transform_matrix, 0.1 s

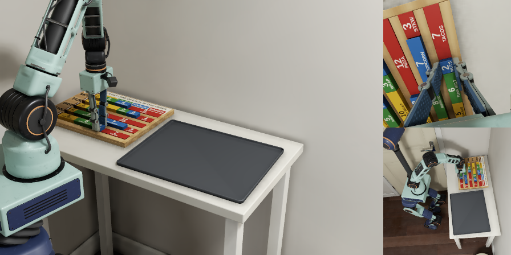R 398 219 46, -1 0 -100, -97 -24 1, 25. Base. Camera -548 -1069 845, 65 60 -46, 69 -73 1
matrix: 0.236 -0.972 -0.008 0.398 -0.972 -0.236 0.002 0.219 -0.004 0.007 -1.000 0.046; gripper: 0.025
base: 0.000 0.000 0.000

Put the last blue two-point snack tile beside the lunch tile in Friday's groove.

matrix: 0.235 -0.972 -0.008 0.398 -0.972 -0.235 0.003 0.219 -0.004 0.007 -1.000 0.046; gripper: 0.035
